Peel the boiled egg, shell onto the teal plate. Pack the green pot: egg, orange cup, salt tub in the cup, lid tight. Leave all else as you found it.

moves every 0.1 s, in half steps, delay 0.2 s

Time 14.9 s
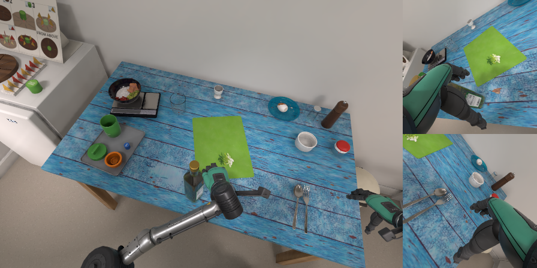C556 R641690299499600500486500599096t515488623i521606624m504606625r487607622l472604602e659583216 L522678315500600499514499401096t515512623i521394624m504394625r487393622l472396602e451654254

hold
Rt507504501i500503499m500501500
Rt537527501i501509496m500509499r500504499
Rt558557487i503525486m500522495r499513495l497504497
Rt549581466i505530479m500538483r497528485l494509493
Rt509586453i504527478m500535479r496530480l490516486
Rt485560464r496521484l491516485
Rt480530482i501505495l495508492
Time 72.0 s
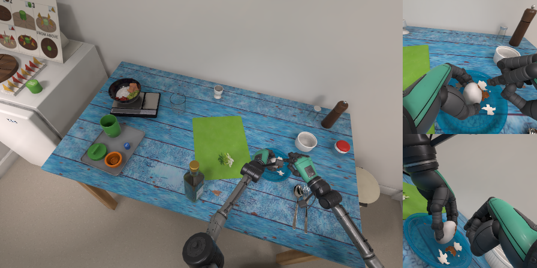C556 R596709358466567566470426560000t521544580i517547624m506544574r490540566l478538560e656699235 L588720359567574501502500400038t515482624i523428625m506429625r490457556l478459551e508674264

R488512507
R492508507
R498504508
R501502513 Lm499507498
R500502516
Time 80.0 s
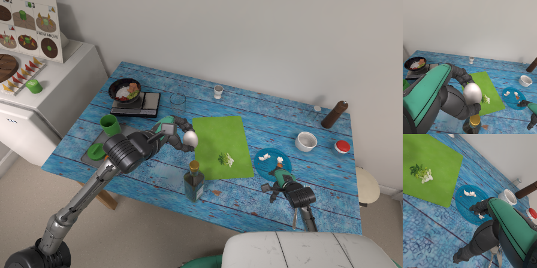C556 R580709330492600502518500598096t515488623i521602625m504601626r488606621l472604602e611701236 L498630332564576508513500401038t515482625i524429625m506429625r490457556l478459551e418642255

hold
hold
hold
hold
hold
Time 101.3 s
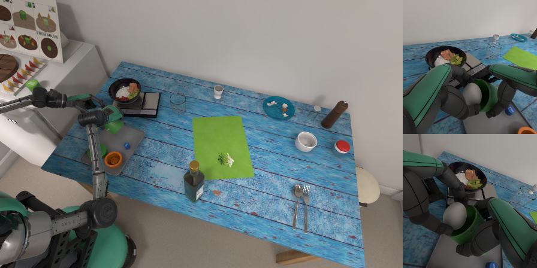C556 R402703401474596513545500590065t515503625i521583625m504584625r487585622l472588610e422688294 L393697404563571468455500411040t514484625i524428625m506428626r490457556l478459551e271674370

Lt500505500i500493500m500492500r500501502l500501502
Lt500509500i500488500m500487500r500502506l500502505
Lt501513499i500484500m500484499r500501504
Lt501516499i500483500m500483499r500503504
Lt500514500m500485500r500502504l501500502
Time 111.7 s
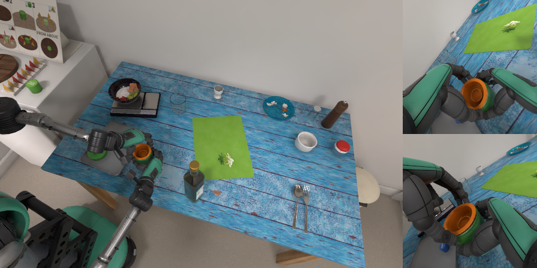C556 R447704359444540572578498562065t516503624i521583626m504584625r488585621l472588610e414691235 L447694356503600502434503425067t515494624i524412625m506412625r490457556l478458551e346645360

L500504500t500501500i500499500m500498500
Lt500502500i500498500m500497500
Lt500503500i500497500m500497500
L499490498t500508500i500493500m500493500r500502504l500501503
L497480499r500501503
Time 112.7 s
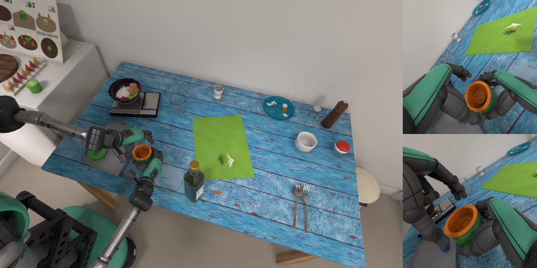C556 R447704359444540572578498562065t516503624i521583626m504584625r488585621l472588610e414691235 L447689356503600502434503425086t515504624i524403625m506402625r490459563l479461557e346642361

L500492500e500494500
Lr500501501l500500501e500498500
hold
hold
L468498528500506500500t500497500i500502500m500503500
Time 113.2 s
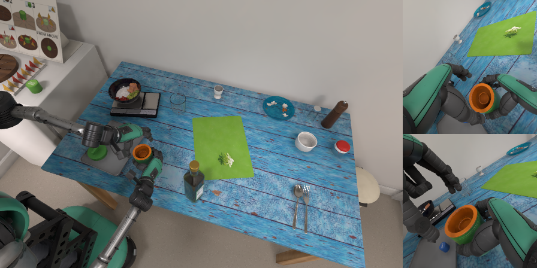C556 R447704359444540572578498562065t515503625i521583626m504584625r488585621l472588610e414691235 L447686356503600502434503425086t515504624i524403625m506402625r490460566l478461559e346639361

L436500553500514500500t500491500i500508500m500508500
L422506568500518500500t500488500i500512500m500512500
L424516564498518501500t500488500i500511500m500512500e413510562
L433536557499518503500t500488500i500511500m500512500e420514546
L445554548499518503500t500497500i500501500m500501500e431522533
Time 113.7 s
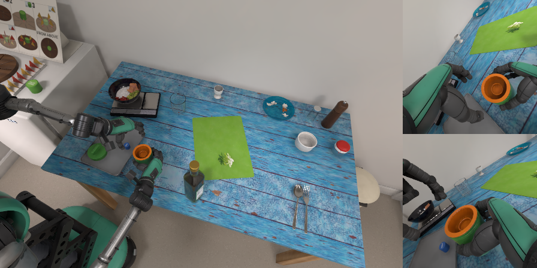C556 R447704359444540572578498562065t515503625i521583626m504584625r488585621l472588610e414691235 L434687367503600501427503432066t515494624i524413626m506412625r490460566l478460559e329642375

L454572540499518505500t500493500i500503500m500503500r500499498l501500498e445528520
L463576535499516505500t500498500i500504500m500503500r500500501l501500500e458530511
L479548519t500497500r500500501e477518504
L492516507t500497500i500502500r500500501
L499500498500500500500t500499500i500501500
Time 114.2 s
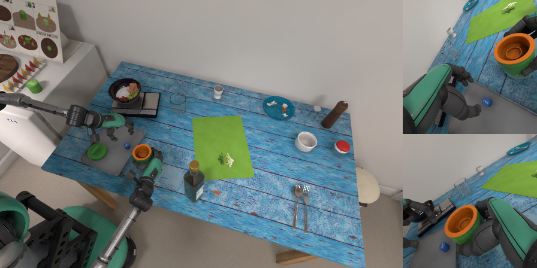C556 R447704359444540572578498562065t515503625i521583626m504584625r488585621l472588610e414691235 L421703379500600500417500444048t515484624i524421626m506421625r490460565l479461559e316648381

hold
Lt500501500
L500500500
L500518500
Rt499521499 L501552497
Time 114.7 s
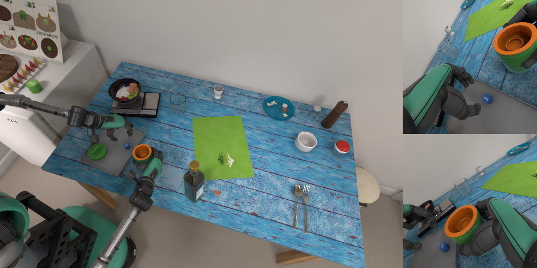C556 R447704359444540572578498562065t515503625i521583626m504584625r488585621l472588610e414691235 L421704379500600500417500444046t515483625i524423626m506422625r490460566l479461559e316648381

L501570497
L499564498
L500548500
L500536500
L499522498
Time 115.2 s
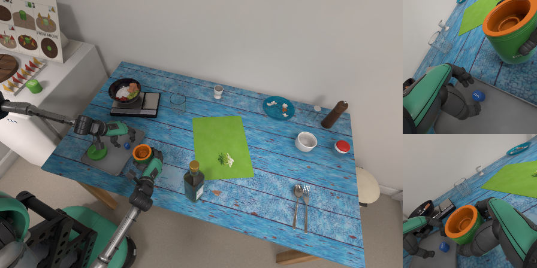C556 R447704359444540572578498562065t514503624i521582626m504584625r488585621l472588610e414691235 L421719379500600500417500444046t515483625i524423626m506422625r490460566l479461559e317655378

L500508500
hold
Rt501521500i500488499
hold
Lt500495500i500506500m500505500
hold
Lt500495500i500506500m500505500
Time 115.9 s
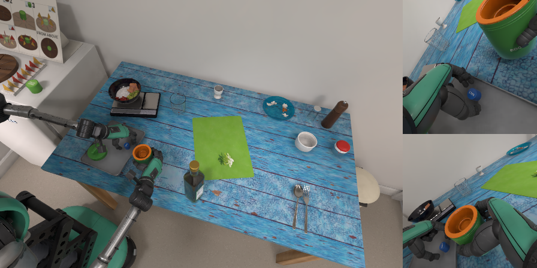C556 R447704359444540572578498562065t514503624i521582626m504584625r488585621l472588610e414691235 L421722378500600500417500444044t515483625i524424626m506423625r490460566l479461559e317657377

Lt500496500i500506500m500505500
Lt500496500i500506500m500505500
Rt502521500r500497500 Lt500496500i500506500m500505500
Lt500495500i500506500m500505500
Lt499495500i500506500m500505500
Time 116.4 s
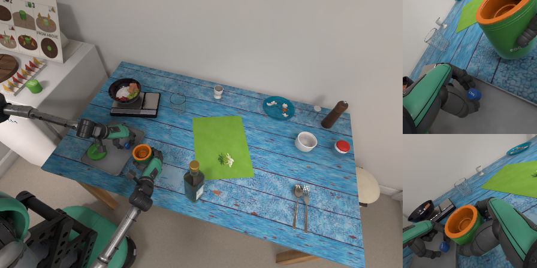C556 R447704359444540572578498562065t515503625i521582626m504584625r488585621l472588610e414691235 L421722379500600500417500444027t516476625i524434626m506432625r490460566l479461559e317657377

Lt499495500i500506500m501505500
Lt500500499i500501500m501505500
Lm500505500
Lt501494499i499505499m500501499
Lt501489498i499507498m500501498r500500498l500500498
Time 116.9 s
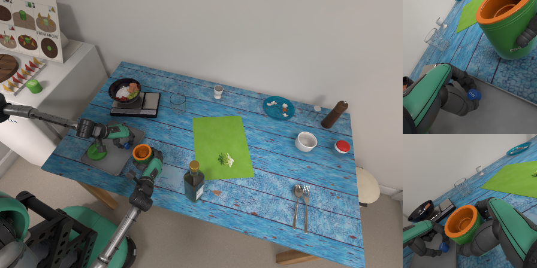C556 R447704359444540572578498562065t515503625i521583626m504584625r487585621l472588610e414691235 L421722379500600500417500444021t515474624i524438626m507438626r490460566l479461559e317657377

Lt500490499i499505499m500500499r500500497
L500490500m500502499l500500497e500488504
L500474500t501493498r500500497
L503456498i499506498l500500498
L508442491
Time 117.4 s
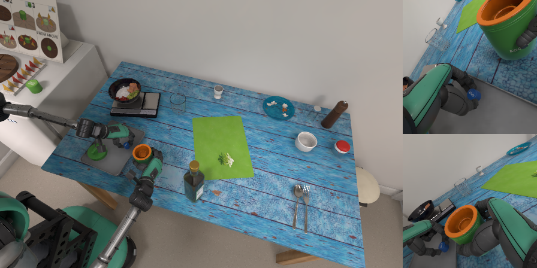C556 R447704359444540572578498562065t515503625i521583626m504584625r487585621l472588610e414691235 L421719379500600500417500444019t514472625i524439626m507437625r491460563l479460556e317655378

L520428482500496500500t502492499r499499498l500499498
L531420473500488500500
L537416467500482500500e549462488
L540418465500482500500r500499499e555458482
L546426460500484500500r500499499
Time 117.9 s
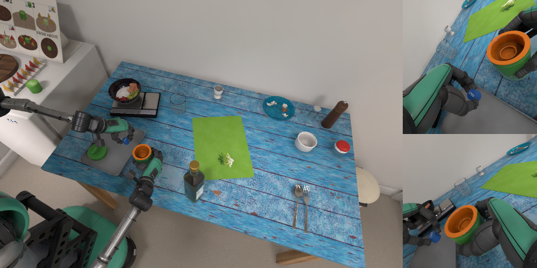C556 R447704359444540572578498562065t515503625i521583626m504584625r487585621l472588610e414691235 L427700373500600500421500438019t514472625i524439626m507438625r490459560l478459554e323647377

L554440453500484500500l500500499
L559458450500484500500t501491498r500499499
L561480449500486500500i499506498m499503499
L553498456500490500500
L538506466500494500500t502491498r500500499
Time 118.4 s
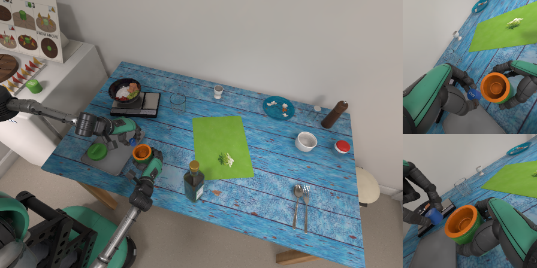C556 R447704359444540572578498562065t515503625i521583626m504584625r487585621l472588610e414691235 L442687361500600500431500427018t514472625i524439626m506438625r490458559l478459553e341641366

L521506481500496500500m500503499
hold
hold
hold
hold
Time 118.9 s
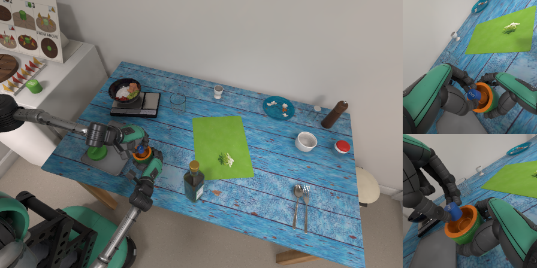C556 R447704359444540572578498562065t515503625i521583626m504584625r487585621l472588610e414691235 L447688356499600500434499425018t515472625i525439626m506438625r490458558l478459553e347641359

L500504500
L501510502
L501516502
L501518502e502500499
L500518500
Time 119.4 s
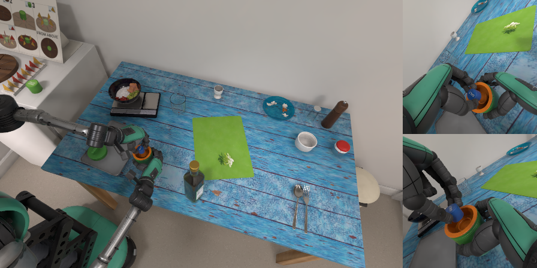C556 R447704359444540572578498562065t515503625i521583626m504584625r487585621l472588610e414691235 L447690356500600500434499425018t515472625i525439626m506438625r490458558l478459553e347642359

L500518500
L499520498
L499518498
L500510500
hold
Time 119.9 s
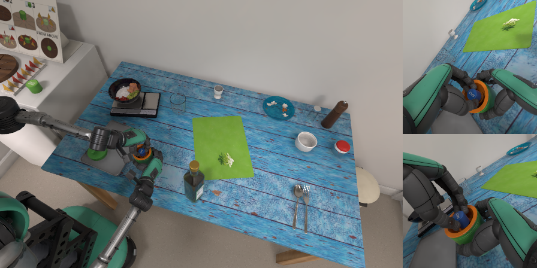C556 R447704359444540572578498562065t515503625i521583626m504584625r487585621l472588610e414691235 L447695356500600500434499425018t515472625i525439626m506438625r490458558l478459553e347643358

hold
hold
Lt501495499i499503499m500501500
Lt500501500i500501500m500501500
Li500499500m500499500
Lt500501500i500498500m500498500
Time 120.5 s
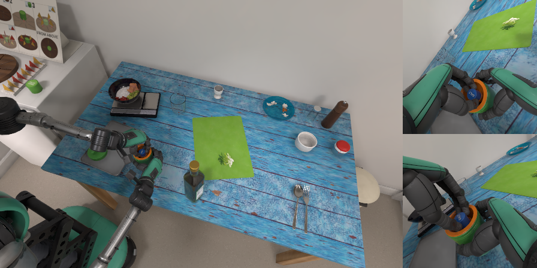C556 R447704359444540572578498562065t515503625i521583626m504584625r487585621l472588610e414691235 L447695356500600500434500425019t515473625i525439626m506438625r490458558l478459553e347643358

Lt500502500i500497500m500497500
Lt500503500i500497500m500496500
Lt500505500i500497500m500494500
Lt500506500m500493501
Lt500507500i500498500m500493501
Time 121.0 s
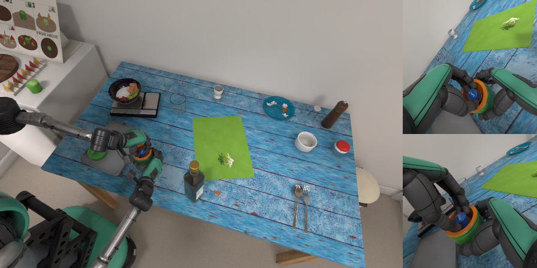C556 R447704359444540572578498562065t515503625i521583626m504584625r487585621l472588610e414691235 L447695356500600500434500425023t514474625i525435626m506436624r490458558l478459553e347643358

Li500498500
Lt501508501i500497500m500494502
L499496498t501508501
L499488498t500509501m500494502
L497480499
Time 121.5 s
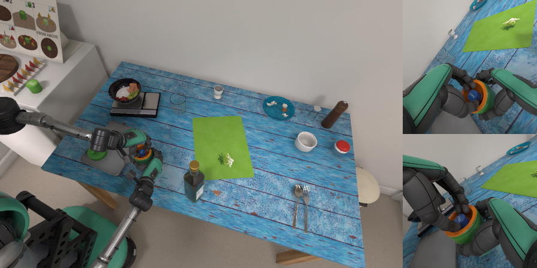C556 R447704359444540572578498562065t515503625i521582626m504584625r487584621l472588610e414691235 L447695356500600500434500425026t515475624i524435625m506433624r490458558l478459553e347643358

L498470501t500510501i501496501
L498460501t500503500m500500501r500500501l500500501
L500466500t500494500i500499500m500504500r500502503l501501502
L500484500t500492499i499500499r500503504l501502503
Lt500493499i499501499r500502504l501501503
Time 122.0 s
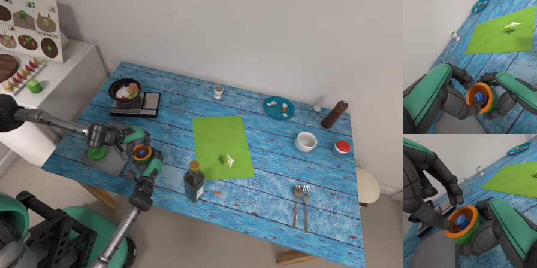C556 R447704359444540572578497562065t515503625i521583626m504584625r487585621l472588610e414691235 L447687357500600500434500425036t515482625i525431626m506430626r490459559l478460554e347640359

Lr500500502l501501503
Rt500521499 Lt500498500r500500502l500500502
L480498505500512500500t500503500i500496500m500496499r500500502l500500502
L441498513500534500500r500500502e432506571
L409500522500548500500l500500502e398510591
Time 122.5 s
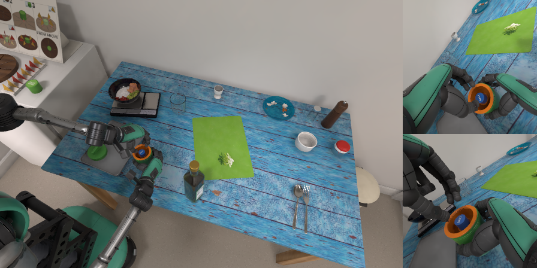C556 R447704359444540572578498562065t515503624i521583626m504584625r487585621l472588610e414691235 L446687357500600500431500427029t515475624i524431625m506431625r490461564l479461558e346640361

R497498502 L400502523500550500500m500499500r500499501e388512583
L402508522500550500500e387514565
L405518520499554503500e387514551
L408526521499558503500e388514539
L410536520498560501500e391516528
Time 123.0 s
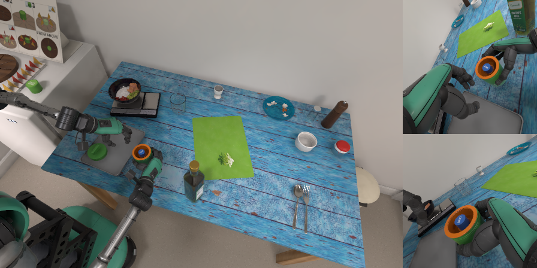C556 R447704359444540572578497562065t515503624i521583626m504584625r487585621l472588610e414691235 L421689363500600501406500465035t515478624i524428625m506428625r490460566l478461560e317643381

L411540521500562500500
L412542520500560500500
L412544520498556501500
L411544519498554501500
L433532516500542500500
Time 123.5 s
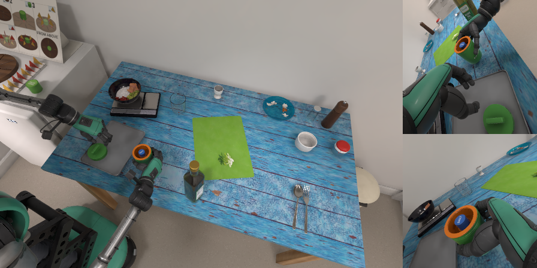C556 R447704359444540572578498562065t515503624i521583626m504584625r487585621l472588610e414691235 L398699368500600500402500519035t515478624i524428625m506428625r490460566l478461560e291647386

L467516507500522500500
L492504502
hold
hold
L500530500
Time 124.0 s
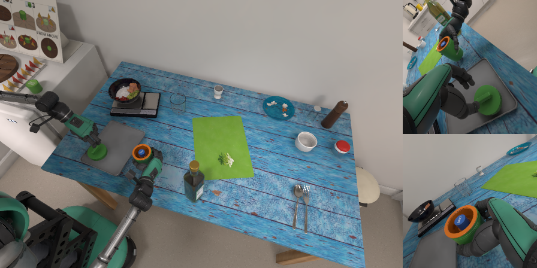C556 R447704359444540572578498562065t515503624i521583626m504584625r487585621l472588610e414691235 L389704370500600500407500538035t515478624i524428625m506428625r490460566l478461560e284649385

L500558500500502500500
L500562500e508520493
L501548502
L500534500
L499526498
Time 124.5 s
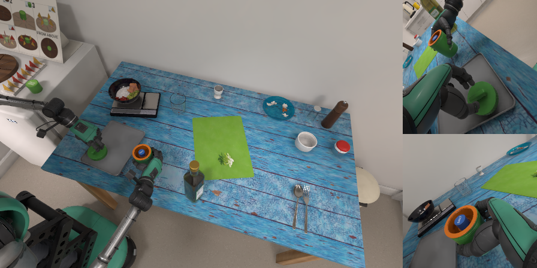C556 R447704359444540572578498562065t515503624i521583626m504584625r487585621l472588610e414691235 L389715370500600500408500539035t515478624i524428625m506428625r490460566l478461560e285653384

hold
L500504500
hold
hold
Rt501525499i499485498m501492499 Lt500498500i500503500m500502500
Rt501536496i499480497m501489499r500495500 Lt500495500i500505500m500504500
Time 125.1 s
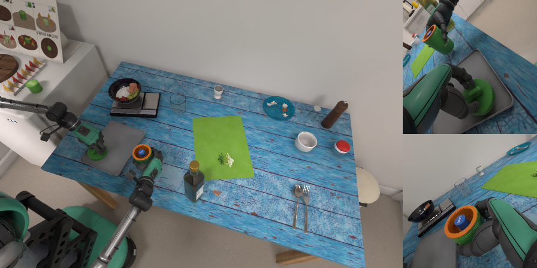C556 R447704359444540572578498562065t515503624i521583626m504584625r487585621l472588610e414691235 L389719370500600500408500539035t515478624i524428625m506428625r490460566l478461560e285655383

Rt501537495m501489498 Lm500504500
Rt502539494i499477496m500487498 Lt500496500i500505500m500504500
Lt500497500i500505500m500504500
Lt500497500i500505500m500504500
Lt500497500i500505500m500504500
Lt500496500i500505500m500504500
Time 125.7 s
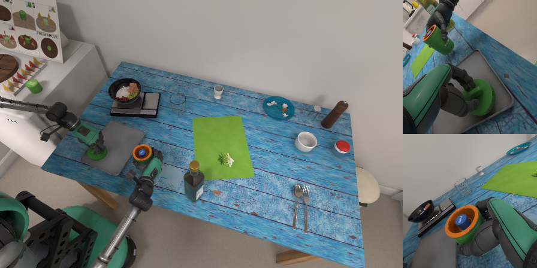C556 R447704359444540572578498562064t515505624i520582625m504584626r487585621l472588610e414691235 L389719370500600500408500539022t515472624i524436625m506434625r490460566l478461560e285655383

Li500505500m500504500
Lt500496500i500505500m500504500
Lt500496500i500506500m500504500
Lt500498500i500501499m500504500
Lt500501500i499500499m500504500
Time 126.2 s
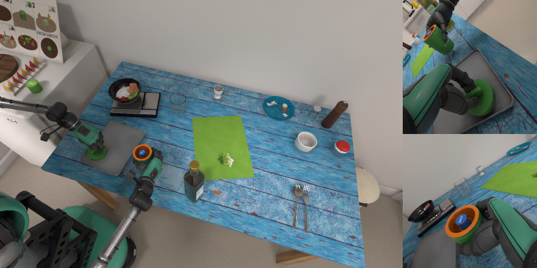C556 R447704359444540572578498562064t515505624i520582625m504584626r487585621l472588610e414691235 L389719370500600500408500539011t515468624i524443626m506441625r490460566l478461560e285655383

Lm500505500
Lt501491498i499505499m500502499l500500499
Lt502476492i498512497m500507496r500500498l501499498
Lt504465484i497517493m499513492r500500497l501500497
Rt501538495i500477496 Lt504464483i496518492m499515491r500500497l501499497
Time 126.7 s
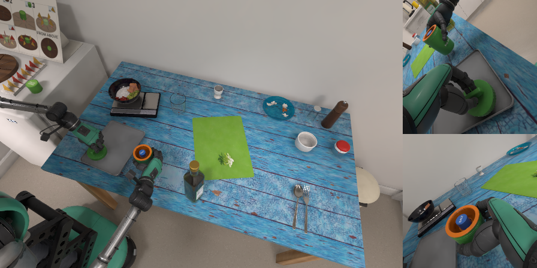C556 R447704359444540572578498562064t515505624i520582625m504584626r487585621l472588610e414691235 L389719370500600500408500539008t515468624i524444625m506444625r490460566l478461559e285655383

L499496498i495519491m499516491r500500497
L499480498t505465483r500500497l500500498
L500460500500498500500r500500497l500500498
L500444500500486500500t506464482i493517492r500500497l500500498
L500438500500472500500
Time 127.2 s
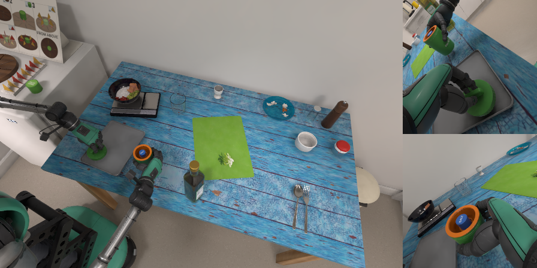C556 R447704359444540572578498562064t515504624i521582625m504584626r487585621l472588610e414691235 L389716370500600500408500538005t514467624i527447625m502445625r490460561l479460555e285653384

L497450499500446500500r500499497l500499498
L499466498498424501500e486500499
L499470498498410501500
L502468499500404500500t505463482i494519491r499499499l500499499
R472498511500498500500 L502462499501400497500
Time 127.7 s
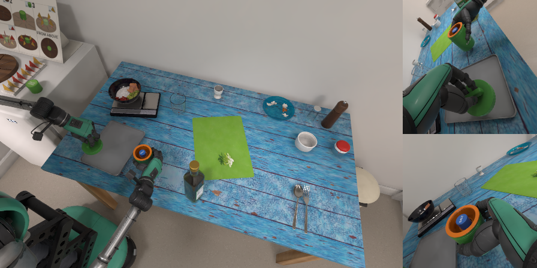C556 R447704359444540572578498562064t515504624i521582625m504584626r487585621l472588610e414691235 L389704370499600500400499493005t515467624i525446625m501446624r490459557l478459552e281651384

R432498526500494500500 L502460499499398498500
R407498535500492500500 L500458500500398500500i496520490r500499499l500500499e586508497
R402498538500492500500t500538494r501495500 L499460498500398500500e599504492
R408498537500492500500 L499466498501404502500e598496490
R415498533500492500500 L500474500499410503500e591468494
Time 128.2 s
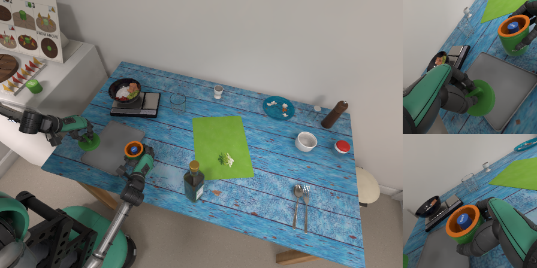C556 R432704365441540570575498566064t515504624i521582625m504584626r487585621l472588610e409694237 L389693371501600500446500416005t515466624i523445626m501446624r490458556l478458551e299655383

R417498532500492500500 L500476500497412502500t504463482m504515491r500499500e585408504
R412498535500492500500 L498474504498408501500e580360502
R404498537500492500500 L494472513499402503500e574360488
R402496538501492502500e469510530 L488472523499398503500t503464482m501513493e558390476
R404498537501492502500e494506526 L485480530497398502500e543424475
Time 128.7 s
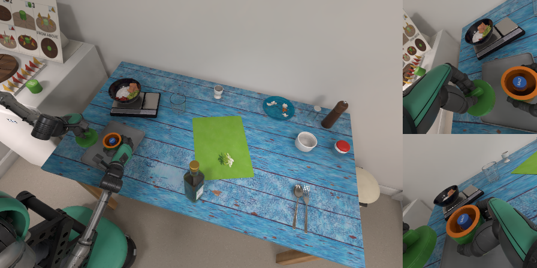C556 R409704374436540565571498571064t514505624i521582625m504584626r487585622l472588610e398700245 L389686372501600500528500404005t515466624i523445625m505446624r490457556l478458551e320631382

R405500536500492500500e497506527 L486490531498398501500e533452477
R420500530500494500500e497506527 L487500530498408501500m497512494e525474483
R456498516500496500500t503538495 L489502525498436501500e512480489
R488500503 L492506514498460501500t506465483m497514493e514454480
L494504510500474500500m498517491e520432470
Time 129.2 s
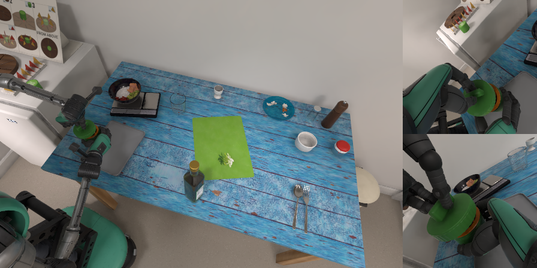C556 R385704384432540562566498575064t514505624i521582625m504584626r487585622l472588610e396701252 L385683380500600500593500462005t512465624i523446625m507443625r490457556l478458551e328618376

Le511456480
L499498503
Lt508465483m502517490
hold
hold
